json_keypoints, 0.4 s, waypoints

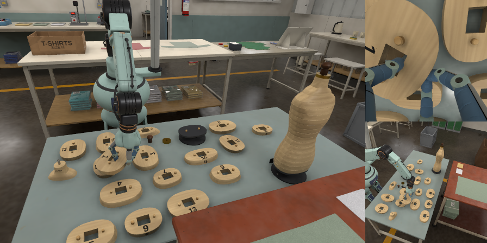R 542 -39 74, -6 -10 -99, 49 87 -11, 23, tips 0 -45 146, 5 4 145, -6 4 145. Base. Camera 1237 -63 635, -82 29 -49, 31 95 3
{"arm": {"points": [548.3, -27.6, 193.5, 531.2, -58.1, 76.7, 552.1, -20.7, 71.8], "thumb": [0.0, -44.6, 146.4], "index": [5.2, 4.4, 144.5], "middle": [-5.6, 4.4, 144.9]}, "base": [0.0, 0.0, 0.000]}

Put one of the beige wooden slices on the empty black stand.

{"arm": {"points": [500.5, 104.0, 204.2, 471.4, 86.6, 87.3, 506.3, 108.5, 82.7], "thumb": [0.0, -20.1, 139.7], "index": [-12.8, -10.6, 129.5], "middle": [12.4, -12.6, 128.9]}}
